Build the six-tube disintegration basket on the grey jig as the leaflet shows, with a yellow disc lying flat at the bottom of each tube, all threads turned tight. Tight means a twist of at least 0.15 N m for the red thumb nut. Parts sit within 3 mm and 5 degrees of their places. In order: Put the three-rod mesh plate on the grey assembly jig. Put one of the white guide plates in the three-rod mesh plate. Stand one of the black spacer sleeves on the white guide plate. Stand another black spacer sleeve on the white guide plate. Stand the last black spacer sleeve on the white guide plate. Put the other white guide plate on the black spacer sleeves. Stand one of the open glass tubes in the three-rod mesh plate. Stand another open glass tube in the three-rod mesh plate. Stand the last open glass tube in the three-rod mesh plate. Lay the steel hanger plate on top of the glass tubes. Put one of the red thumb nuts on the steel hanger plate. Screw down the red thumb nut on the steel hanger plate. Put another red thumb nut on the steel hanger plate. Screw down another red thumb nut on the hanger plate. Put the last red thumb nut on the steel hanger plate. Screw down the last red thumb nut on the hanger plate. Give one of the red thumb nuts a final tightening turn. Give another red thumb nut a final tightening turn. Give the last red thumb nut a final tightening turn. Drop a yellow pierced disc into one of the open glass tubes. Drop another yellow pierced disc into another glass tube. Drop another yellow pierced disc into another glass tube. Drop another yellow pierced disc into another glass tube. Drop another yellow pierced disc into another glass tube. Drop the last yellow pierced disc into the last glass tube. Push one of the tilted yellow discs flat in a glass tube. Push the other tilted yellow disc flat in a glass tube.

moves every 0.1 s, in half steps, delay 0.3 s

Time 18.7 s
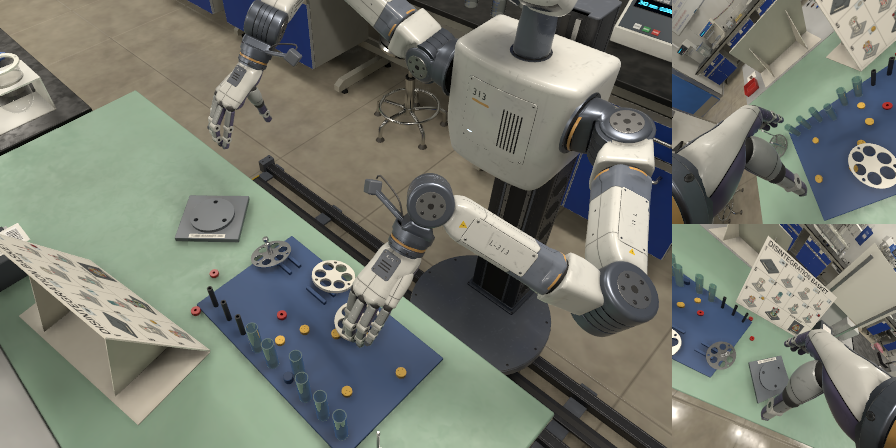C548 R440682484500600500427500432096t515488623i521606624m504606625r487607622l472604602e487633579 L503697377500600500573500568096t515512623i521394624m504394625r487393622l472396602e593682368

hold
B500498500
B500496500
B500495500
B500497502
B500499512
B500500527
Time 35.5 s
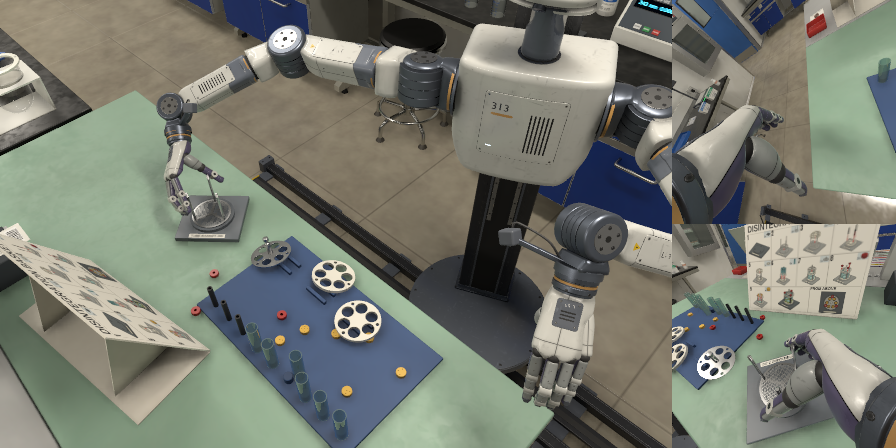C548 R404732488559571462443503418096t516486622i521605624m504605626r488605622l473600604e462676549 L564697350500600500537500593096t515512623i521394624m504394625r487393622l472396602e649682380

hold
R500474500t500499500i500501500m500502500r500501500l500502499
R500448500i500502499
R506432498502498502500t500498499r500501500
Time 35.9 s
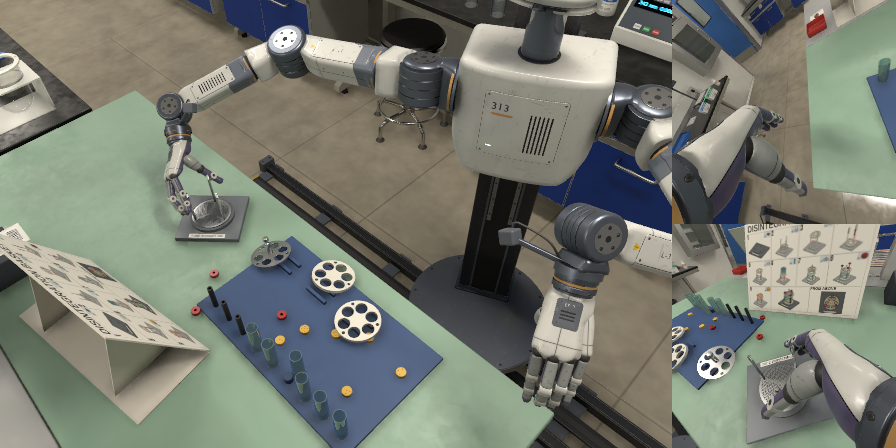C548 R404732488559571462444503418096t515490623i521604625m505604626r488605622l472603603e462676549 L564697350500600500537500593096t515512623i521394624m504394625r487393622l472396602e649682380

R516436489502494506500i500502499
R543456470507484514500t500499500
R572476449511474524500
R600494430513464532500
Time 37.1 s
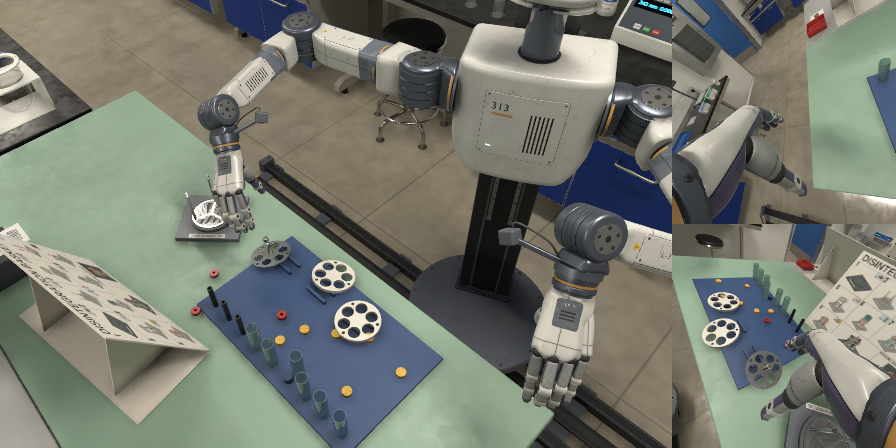C548 R443723463529595495488498401096t515488623i521602625m504606626r488607622l472605602e470673560 L564697350500600500537500593096t515512623i521394624m504394625r487393622l472396602e649682380

R621538428489458538500
R612542432487460536500
R600546440485464533500
R570546457487474522500
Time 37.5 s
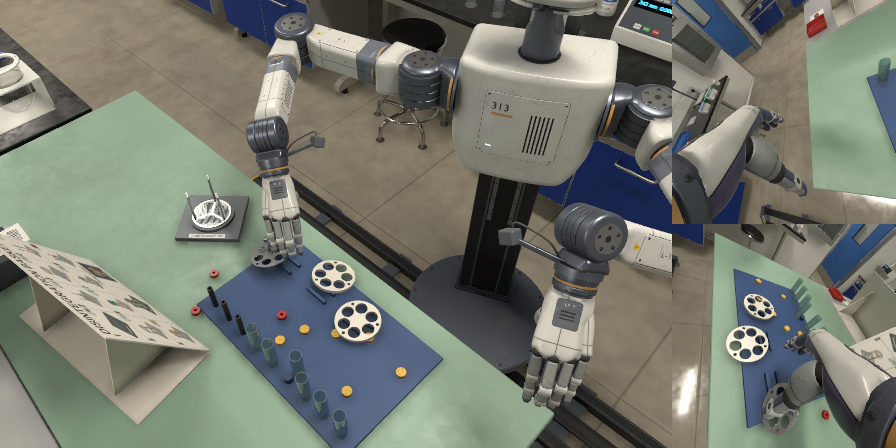C548 R466729448504600496517495402096t515488623i521602625m504606626r488607622l472605602e466671555 L564697350500600500537500593096t515512623i521394624m504394625r487393622l472396602e649682380

R539540477490484512500
R514526491496492506500
R502510498498496502500
hold
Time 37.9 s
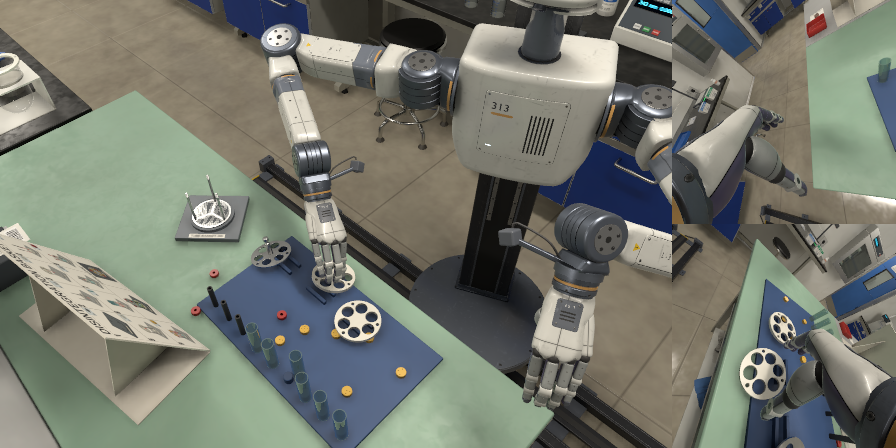C548 R483737437486598486539493408096t515488623i521602625m504606626r488607622l472605602e459671543 L564697350500600500537500593096t515512623i521394624m504394625r487393622l472396602e649682380

hold
R500500500
R498510498
R494528496
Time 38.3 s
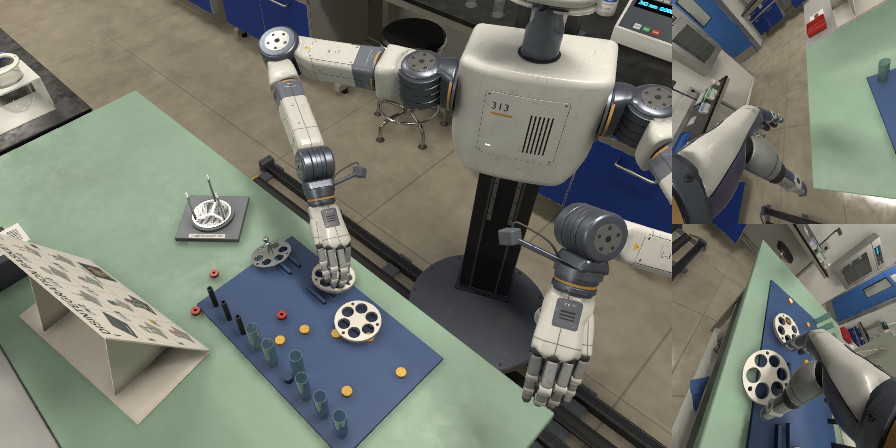C548 R483740436485598485541492409096t515488623i521602625m504606626r488607622l472605602e458672541 L564697350500600500537500593096t515512623i521394624m504394625r487393622l472396602e649682380

R492542494
R492544494
R496532494
hold
R500504500
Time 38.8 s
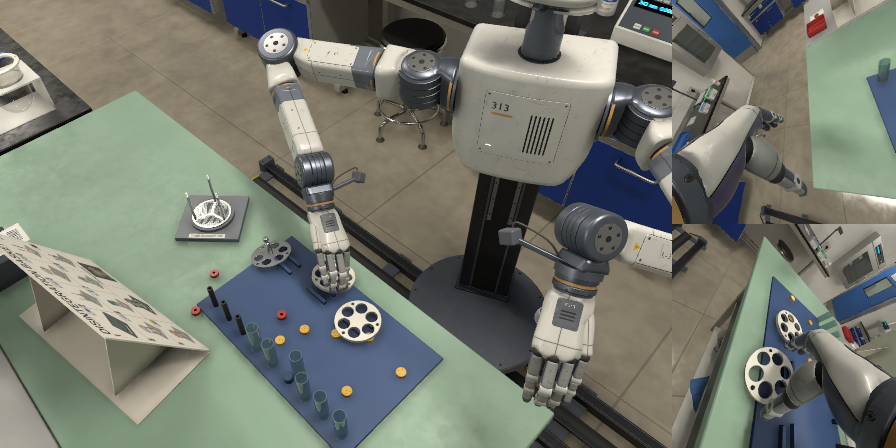C548 R483744436485598485541492409096t515488623i521602625m504606626r488607622l472605602e457672539 L564697350500600500537500593096t515512623i521394624m504394625r487393622l472396602e649682380

hold
hold
Rt500509502i500498500m500495500r500495500l500496502
hold
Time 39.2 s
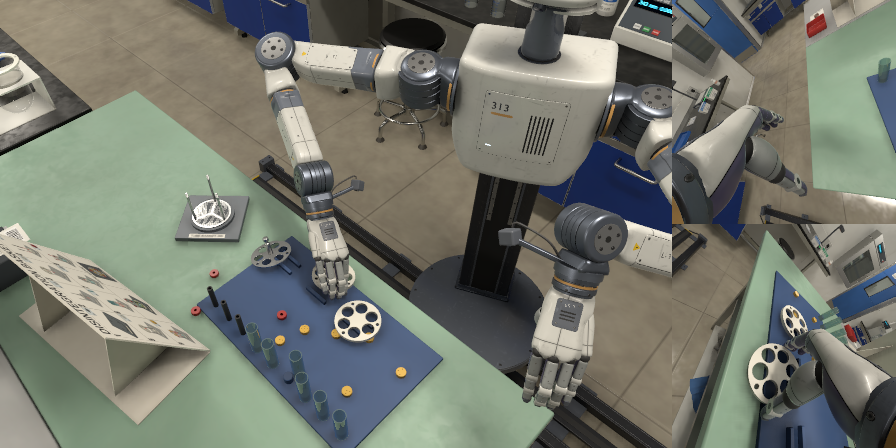C548 R482748435485598485541492409096t515488623i521602625m504606626r488607622l472605602e456673537 L564697350500600500537500593096t515512623i521394624m504394625r487393622l472396602e649682380

Rt500506501i500502499r500495500
Rt500503501i500504499m499496500r500495500
hold
Rt501507502i500501500m500501500l500497502
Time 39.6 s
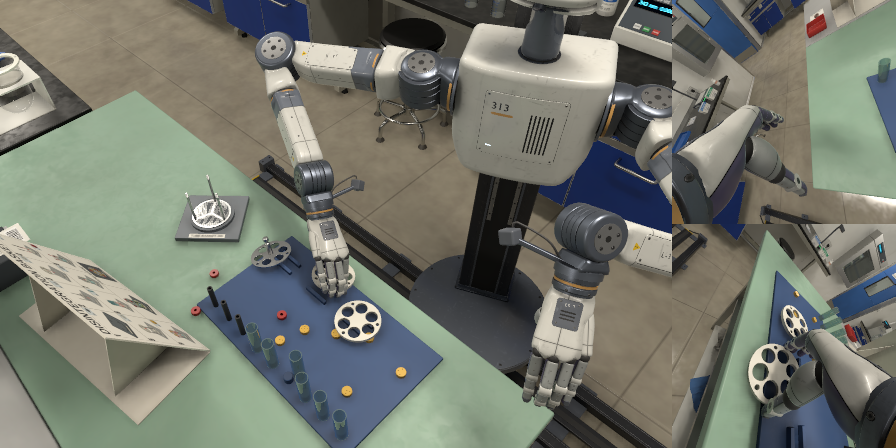C548 R482748435485598485541492409095t515490623i521600626m505602626r488602622l472601604e456673537 L564697350500600500537500593096t515512623i521394624m504394625r487393622l472396602e649682380

Rt501512502i500497501m500501500
Rt501514502i500495501m500499500
hold
R498502498t500512502i500495502
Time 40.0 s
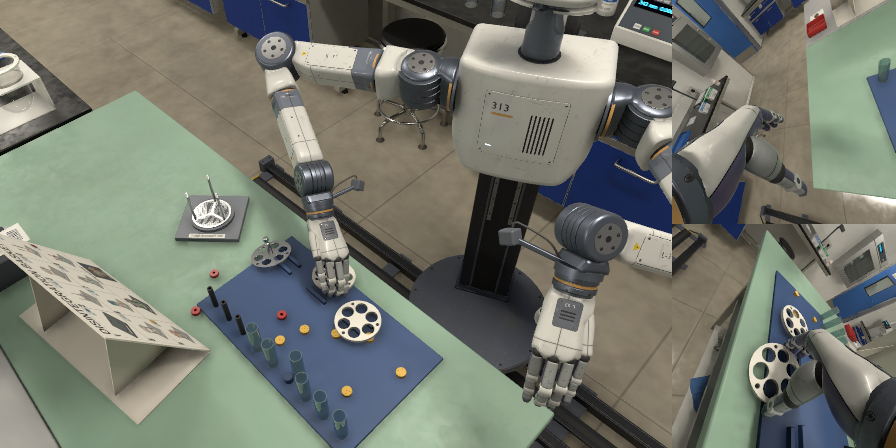C548 R482748435485598485541492409095t515491624i521603625m504600626r488598622l472600605e456673537 L564697350500600500537500593096t515512623i521394624m504394625r487393622l472396602e649682380

Rt500513502i500494502m500497500r500499500
Rl500499500
hold
hold
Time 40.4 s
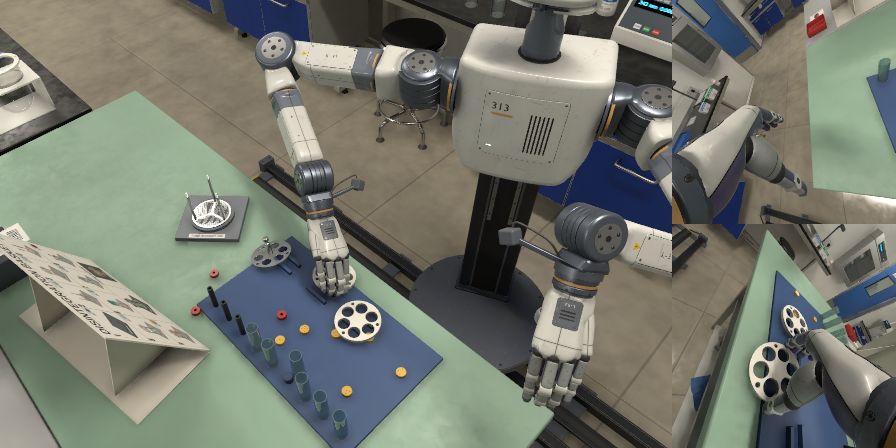C548 R482748435485598485541493409092t515494624i521602625m504600626r488598622l472598606e456673537 L564697350500600500537500593096t515512623i521394624m504394625r487393622l472396602e649682380

R494484502
R484464509500500498500
R457444524502500498500
R434440542504500496500e530490565
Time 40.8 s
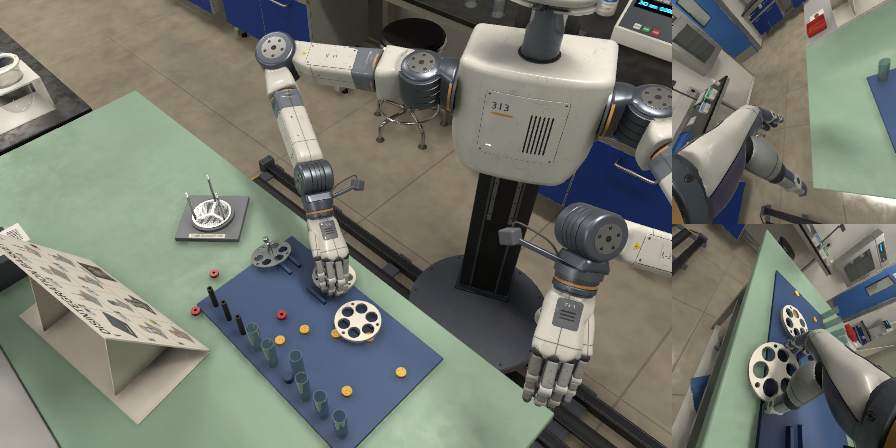C548 R482748435485598485541493409092t515494624i521602625m504600625r488597621l472597606e456673537 L564697350500600500537500593096t515512623i521394624m504394625r487393622l472396602e649682380

R410438559506500494500e537496573
R398440568506500494500e541502569
R392442570506498494500e534504553
R391448572506498494500
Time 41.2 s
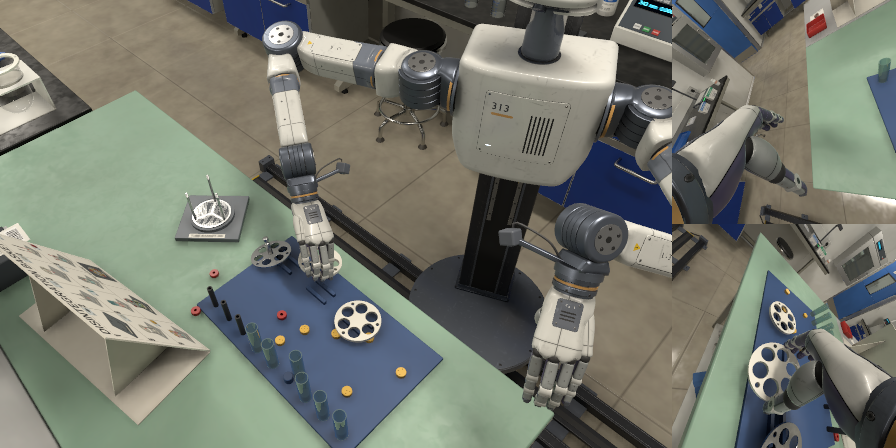C548 R473738441486598487541494409091t514495624i521602625m504600625r488597621l472597606e460671545 L564697350500600500537500593096t515512623i521394624m504394625r487393622l472396602e649683380

R390450570508498494500
R389452572508500494500
R387452572508500494500
R387456574508500494500
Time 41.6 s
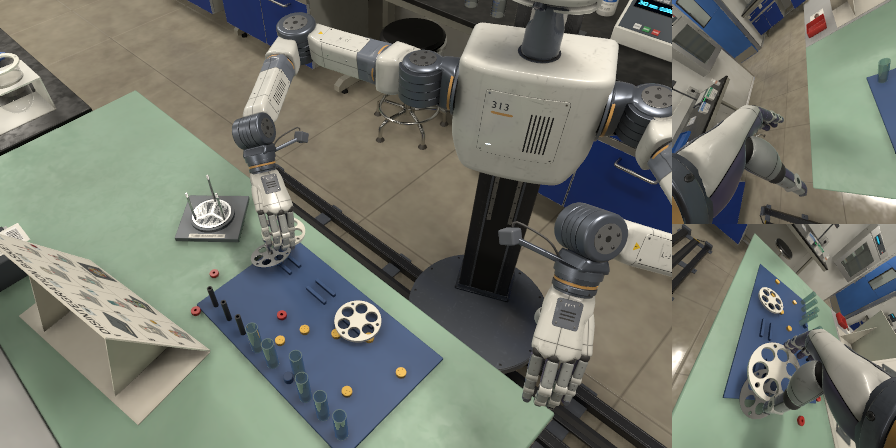C548 R449726457491599491541495409091t514495624i521602625m504600625r488597622l472597606e468672558 L564697350500600500537500593096t515512623i521394624m504394625r487393622l472396602e649682380

R385460574508498494500
R385464574508498494500e477504467
R388470570508500496500
R398480564508500496500
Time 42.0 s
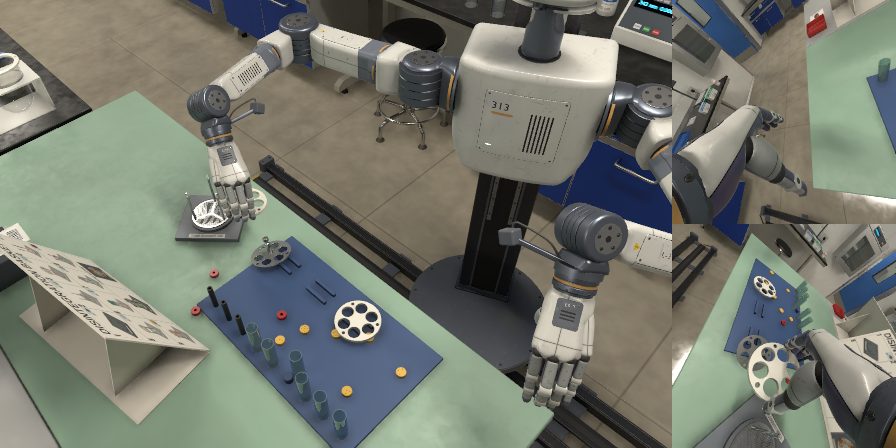C548 R430718469495600494542497409091t514495624i521602625m504600625r488597622l472597606e468672558 L564697350500600500537500593096t515512623i521394624m504394625r487393622l472396602e649682380

R424502549508500498500
R451524530506500498500
R477542515506500500500
R490546504
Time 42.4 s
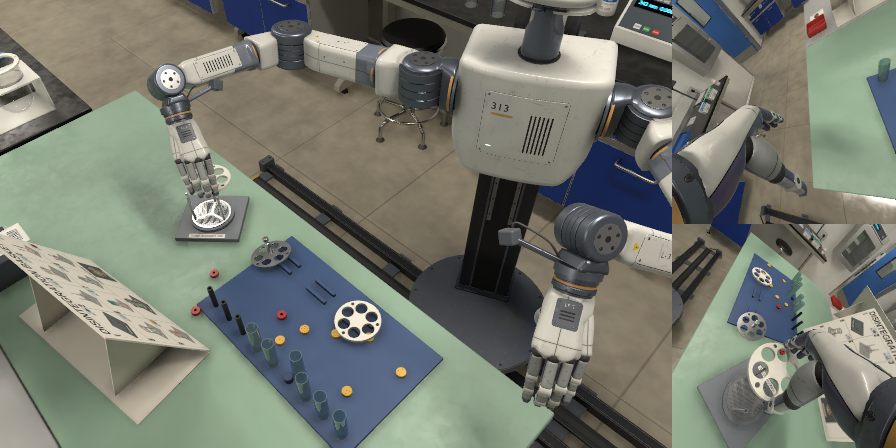C548 R410712483499600497542498409091t514495624i521602625m504600625r488597622l472597606e463672551 L564697350500600500537500593096t515512623i521394624m504394625r487393622l472396602e649682380

R498534500
Rt501511501i499494501m501497500
hold
hold
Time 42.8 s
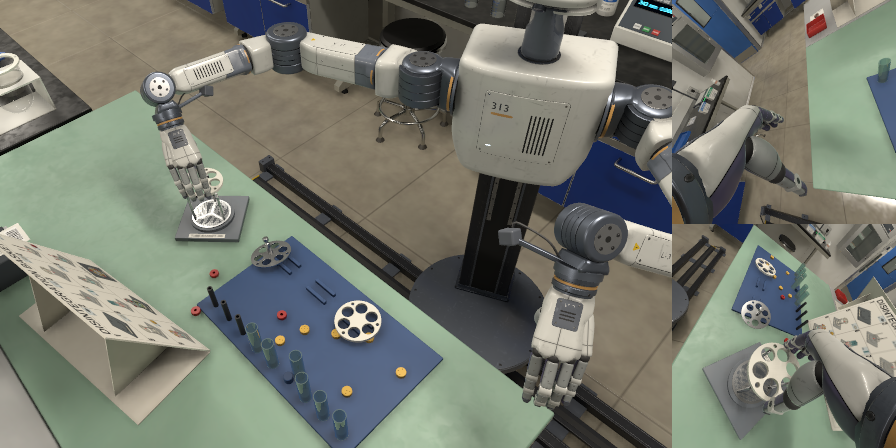C548 R405720486500600500543500410091t514495624i521602625m504600625r488597622l472597606e461672547 L564697350500600500537500593096t515512623i521394624m504394625r487393622l472396602e649682380

hold
R498500500500500494500
R498500500502500488500
R496500498501498486500
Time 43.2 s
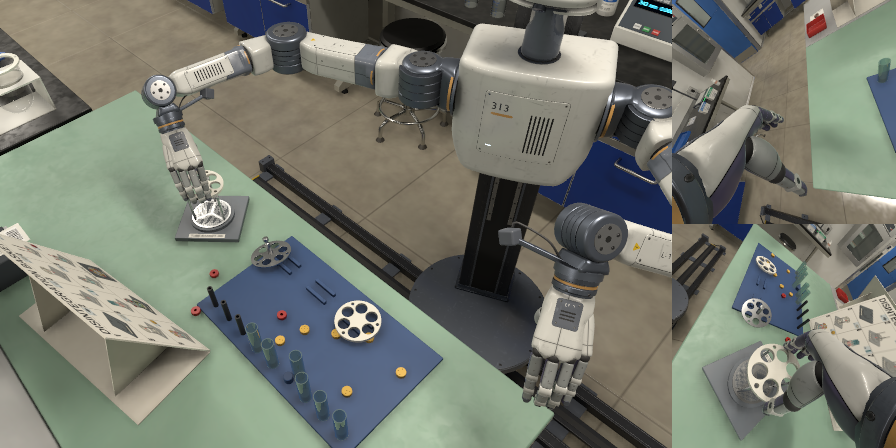C548 R405720485500600500542500409091t515494624i521601626m504599625r488597622l472597606e461672547 L564697350500600500537500593096t515512623i521394624m504394625r487393622l472396602e649682380

R496500498502498488500
hold
R500500500
hold
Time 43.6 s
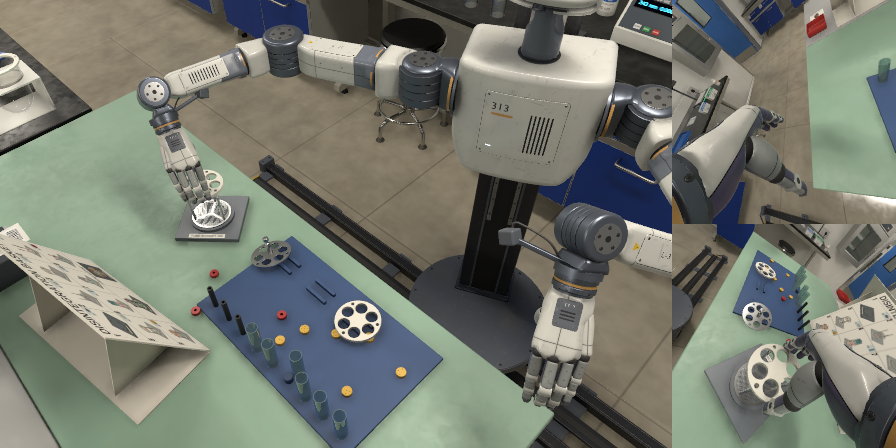C548 R405720485508600501543497410091t515494624i521601626m504599625r488597622l472597606e459672542 L564697350500600500537500593096t515512623i521394624m504394625r487393622l472396602e649682380

hold
hold
R500502500500500498500
R500502500502500496500
R500504498502500494500
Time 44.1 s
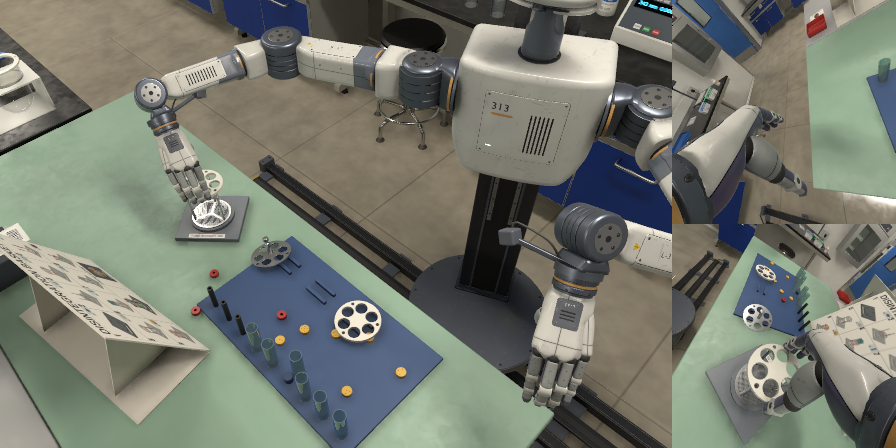C548 R405720485509600501543497410091t515494624i521601626m504599625r488597622l472597606e458672542 L564697350500600500537500593096t515512623i521394624m504394625r487393622l472396602e649682380

R500506498
R500510498t501513502i499497501
R500510502
R500508502
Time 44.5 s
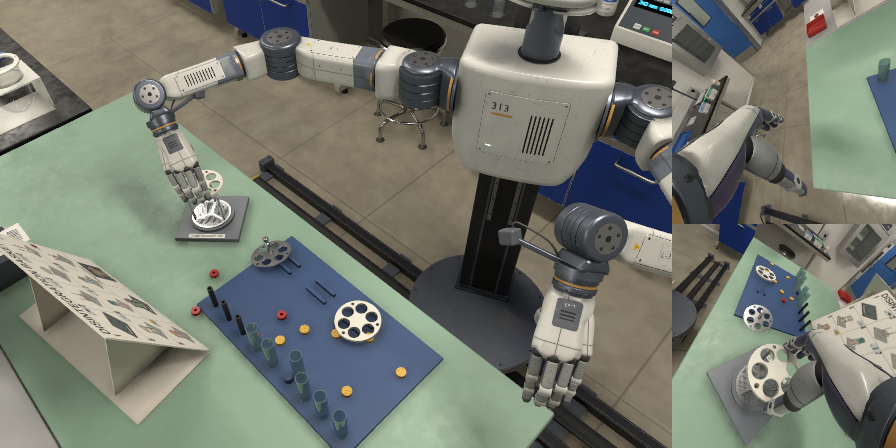C548 R405721485511599502543497410091t515494624i521601626m504599625r488597622l472597606e458672540 L564697350500600500537500593096t515512623i521394624m504394625r487393622l472396602e649682380

R500508500
R500510498
R500510498
R500508500
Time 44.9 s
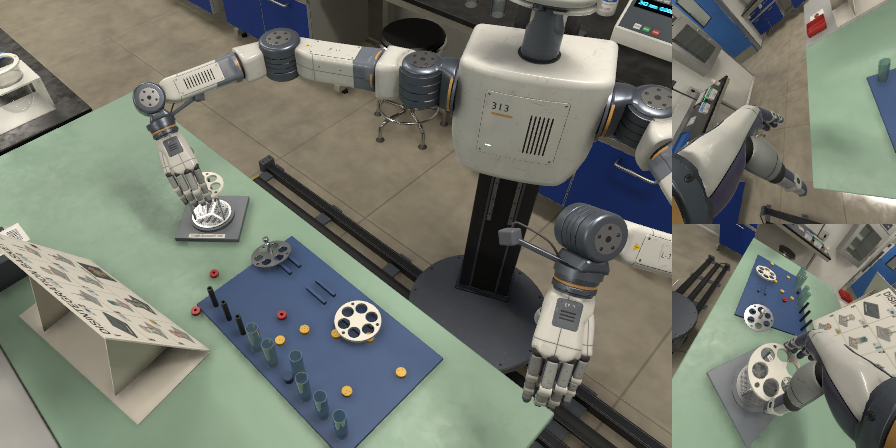C548 R405722485512599502543497410091t515494624i520602625m504600625r488597622l472597606e458672540 L564697350500600500537500593096t515512623i521394624m504394625r487393622l472396602e649682380

R500498500
hold
hold
hold
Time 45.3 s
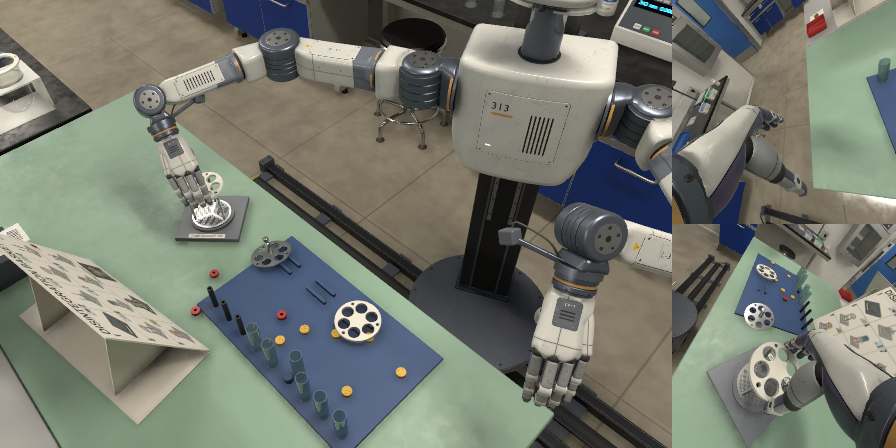C548 R405724485512599502543497410091t515495624i520602625m504600625r488597622l472597606e457672540 L564697350500600500537500593096t515512623i521394624m504394625r487393622l472396602e649682380

hold
hold
R500520500
R502540500
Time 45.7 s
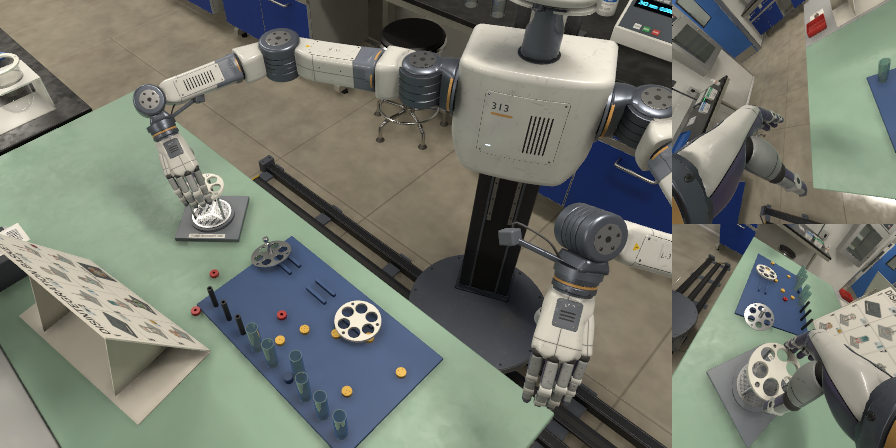C548 R405723485512599502543497410091t515495624i520603625m504600625r488597622l472597606e457672540 L564697350500600500537500593096t515512623i521394624m504394625r487393622l472396602e649682380

R502556500
R500558500
R500560500500502502500
R500558500
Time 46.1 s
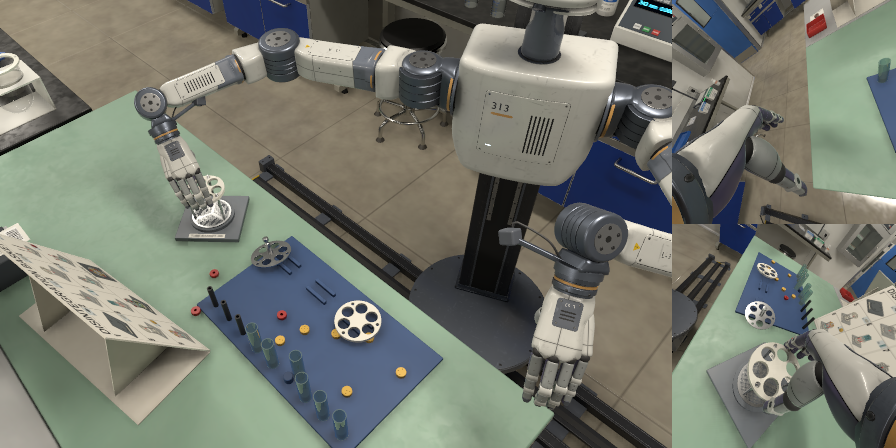C548 R405728485512599502543497410091t515495624i520603625m504600625r488597622l472597606e457672539 L564697350500600500537500593096t515512623i521394624m504394625r487393622l472396602e649682380

R502552498t500510502i500494502m500496501
R502544498
R500526500
R500510500t502512502i500496501m500497500
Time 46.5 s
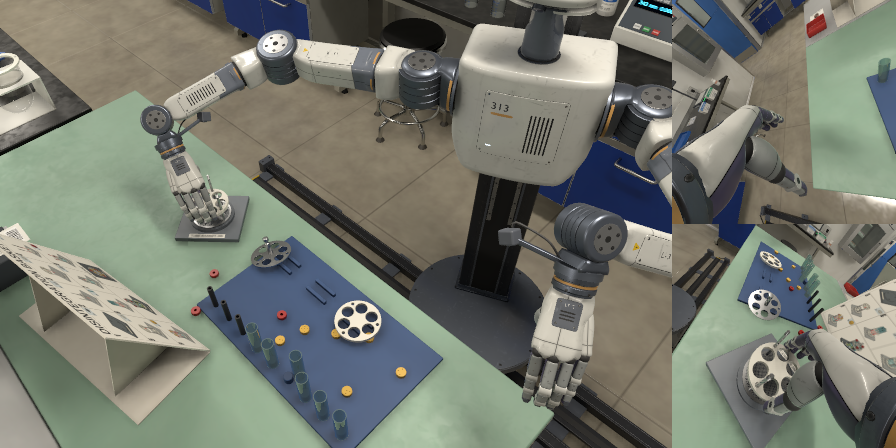C548 R405738485511599502542497410091t515495624i520602625m504600625r488597622l472597606e457673538 L564697350500600500537500593096t515512623i521394624m504394625r487393622l472396602e649682380

hold
hold
hold
Rt501506501i500498501m500499500
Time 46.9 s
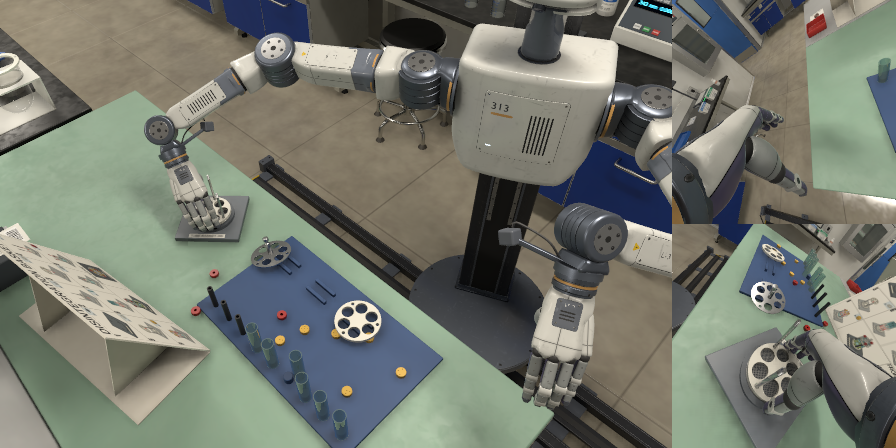C548 R405744485511599502542497410091t514494624i521602626m504600626r488597622l472597606e456673536 L564697350500600500537500593096t515512623i521394624m504394625r487393622l472396602e649682380

Rt499500500i500499500m500500501
Rt500498500i500502499m500502500r500502500l500502499
Rt500496500i500504499m500504500r500505500
Rt501496499m500505499r500510500l501505498
Rt501496499i500505498m500504500l500508496
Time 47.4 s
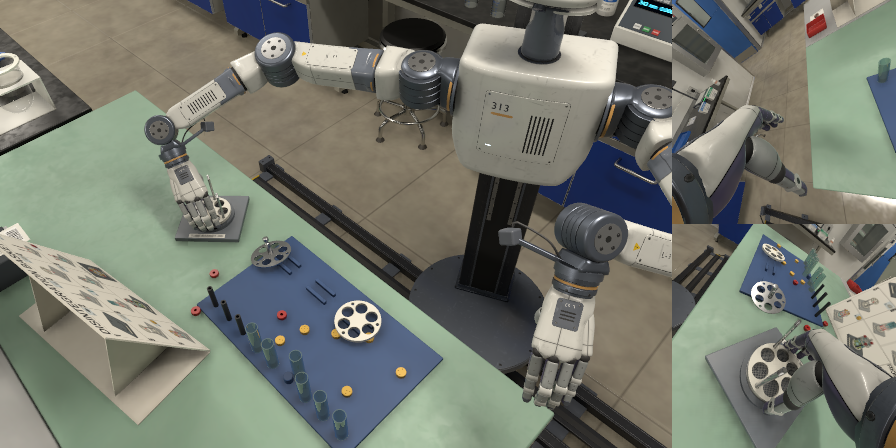C548 R405744485510599502543497410093t514493624i521602625m504600626r488597622l472597606e456673536 L564697350500600500537500593096t515512623i521394624m504394625r487393622l472396602e649682380

Rt501498500i500503499r500504500l500505497
Rm500501500l500503498
hold
Rl500499501
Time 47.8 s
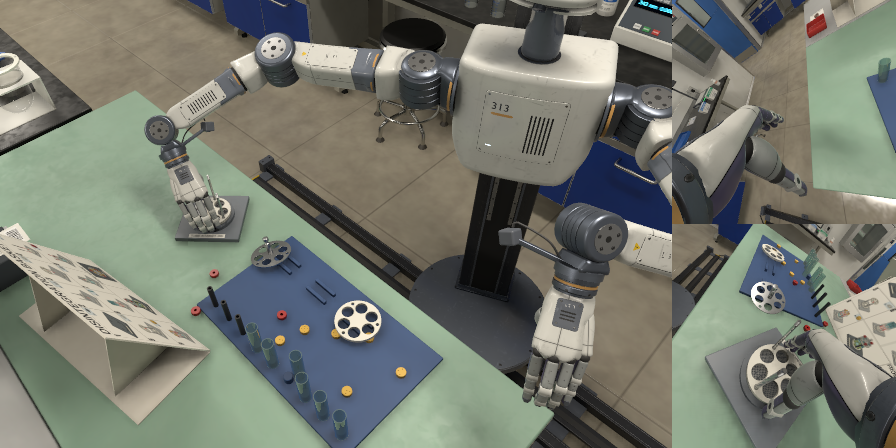C548 R405744485511599502542497409096t515487623i521603625m504606626r488607622l472604602e456673536 L564697350500600500537500593096t515512623i521394624m504394625r487393622l472396602e649682380

Rl500499501
hold
hold
hold
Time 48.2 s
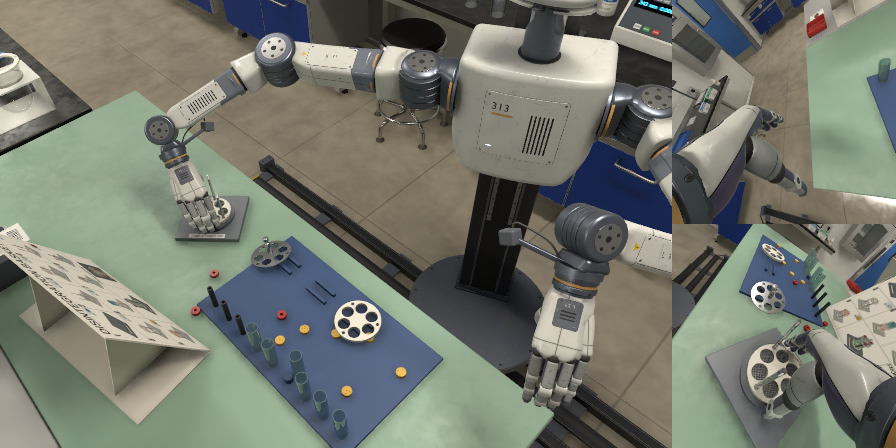C548 R405744485511599502542497409096t515488623i521606624m504606626r488607622l472605602e456673536 L564697350500600500537500593096t515512623i521394624m504394625r487393622l472396602e649682380

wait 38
R500482500
R500462500
R500438500
R500430500
R500436500
R500454500
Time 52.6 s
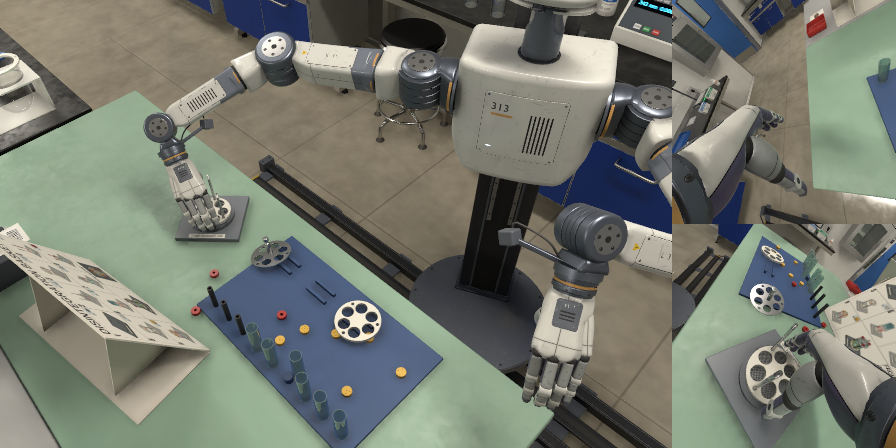C548 R405740485511599502542497409096t515488623i521606624m504606625r488607622l472604602e457673538 L564697350500600500537500593096t515512623i521394624m504394625r487393622l472396602e649682380

R500476500
hold
hold
hold
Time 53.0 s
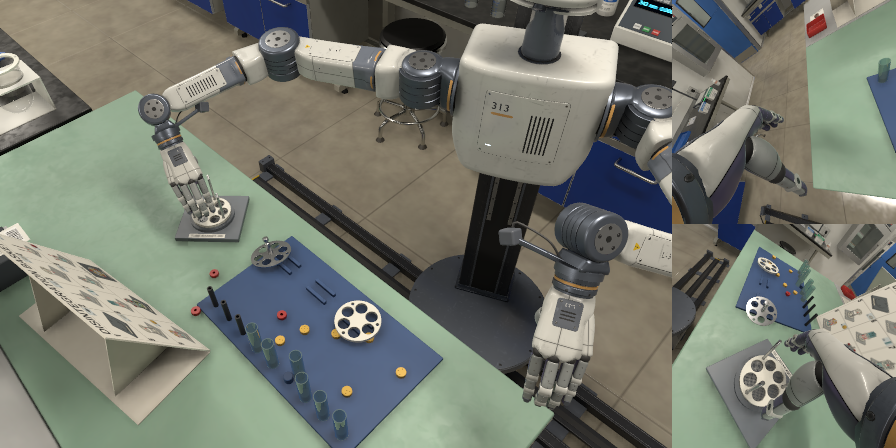C548 R405729485511599502542497409096t515488623i521606624m504606625r488607622l472604602e458672540 L564697350500600500537500593096t515512623i521394624m504394625r487393622l472396602e649682380

hold
Ri501500500r500492501l500499501
Ri502500500m501500500r500462496l501480507
Ri502500500m502500500r502438470l505448498
Rr502448450l507438471
Rr502476452l505461454
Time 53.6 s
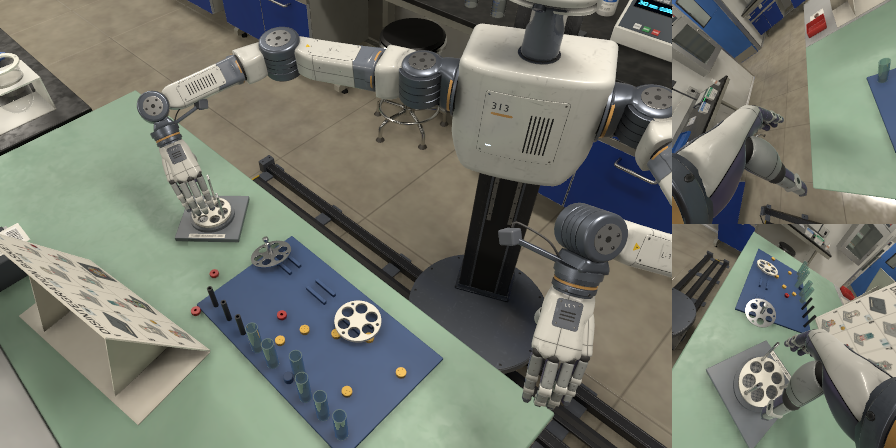C548 R405728485511599502542497409096t515488623i522606624m504606625r488601622l472603603e458672540 L564697350500600500537500593096t515512623i521394624m504394625r487393622l472396602e649682380

Rr501496474l502488462
Rl500500485
Rl501500498
Rr500500499l501500498
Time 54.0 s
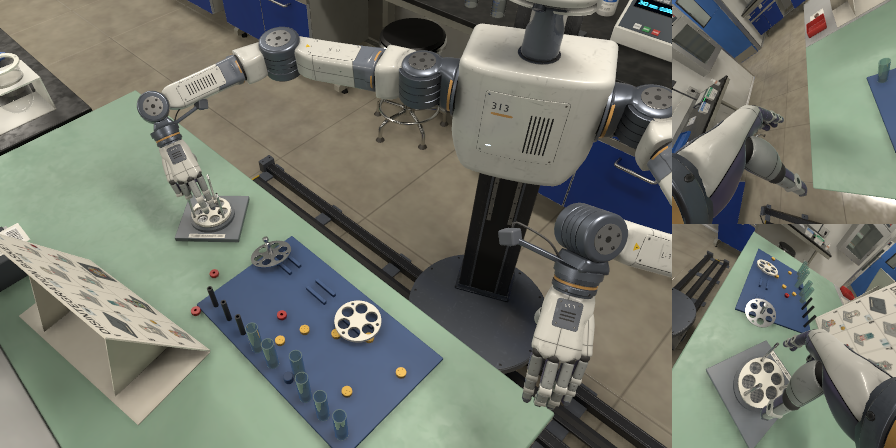C548 R405728485511599502542497409096t515488623i523604625m506606625r490540571l478538570e458672540 L564697350500600500537500593096t515512623i521394624m504394625r487393622l472396602e649682380

hold
hold
Rl500500499
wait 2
R500496500t500502501i501499501m500499500
R500482500t500517502i501488501m500488500
R500468498
R502460494i500489500m500489500
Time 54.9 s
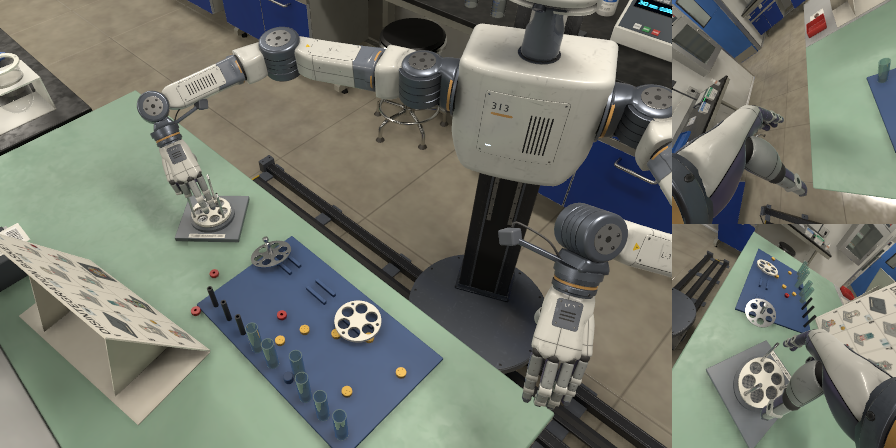C548 R405728485511599502542497409096t515488623i523604625m506606625r490540566l479539560e458672540 L564697350500600500537500593096t515512623i521394624m504394625r487393622l472396602e649682380

R504460488500502500500t500508499i500491499m500488499
R505466476500504500500t500510500i500490500m500488500
R507470464500508502500t500512500i500489500m500488500
R510480444500510504500t500511500i500488500m500488500
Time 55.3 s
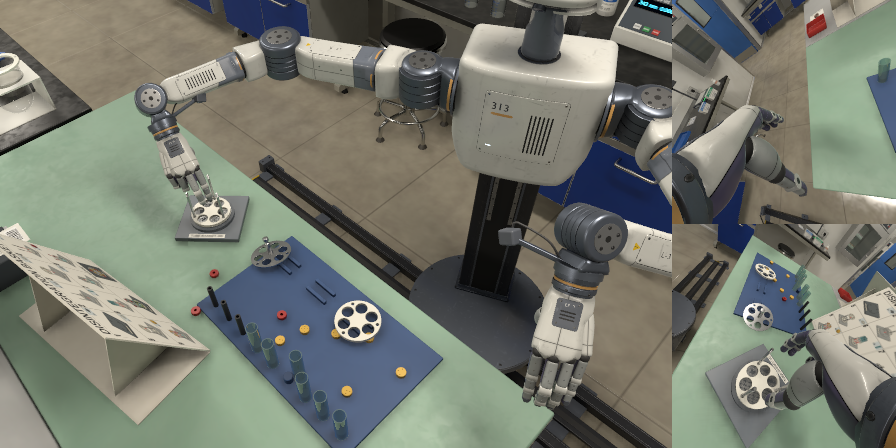C548 R405722485511599502542497409071t515505625i524590626m506593625r490540566l479539560e458672541 L564697350500600500537500593096t515512623i521394624m504394625r487393622l472396602e649682380

R513488427498512504500t500509500i500488500m500488500
R517496411498514504500t500509500m500488500
R519502405498516504500t500508500i500494500m500495500
R518506403500516504500t500504500i500496500m500496500
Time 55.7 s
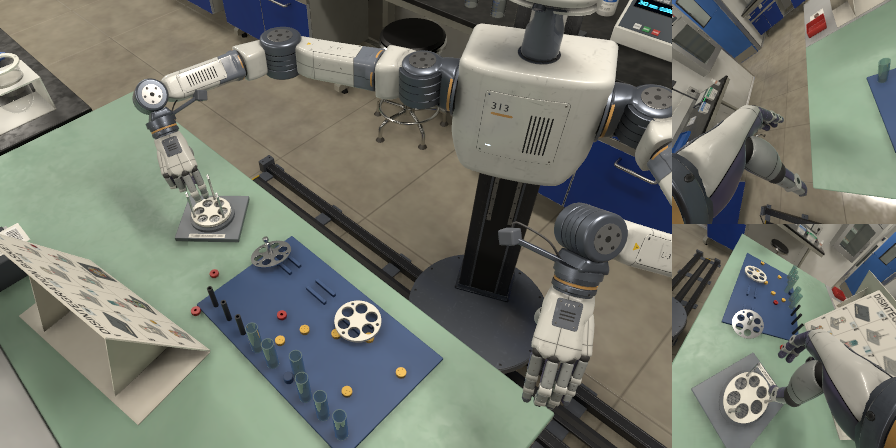C548 R407717476509600502537498407043t515518625i524575626m506576625r490540566l479539560e458671541 L564697350500600500537500593096t515512623i521394624m504394625r487393622l472396602e649682380

R518508403500516504500t500502499i500497499
R519510405500516504500t500506498i499495499m500495499r500500498l500501498
R518512403498516504500t500501500i499500500m501500500r500500501l500500499
R518516403498516506500i500501500r500500501
